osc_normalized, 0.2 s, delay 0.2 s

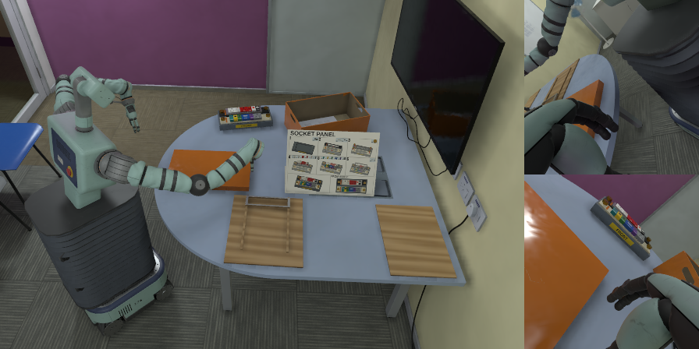R 666 -363 102, 0 0 -100, 72 70 0, 68, tips 13 -1 104, 20 80 106, 5 80 105. L 377 222 130, 0 -1 -100, 17 99 0, 54, tips 13 -6 104, 20 -72 106, 5 -73 105. Base. Camera -318 -1473 1419, 50 53 -68, 74 -67 2

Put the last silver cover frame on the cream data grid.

[-0.001, -0.007, -0.003, 0.004, -0.001, 0.000, -0.69, 0.000, 0.000, 0.000, 0.000, 0.000, 0.000, 0.000, 0.000, 0.000, -0.001, -0.008, 0.002, 0.004, -0.001, 0.000, -0.32, 0.000, 0.000, 0.000, 0.000, 0.000, 0.000, 0.000, 0.000, 0.000, -0.022, -0.274, -0.032]
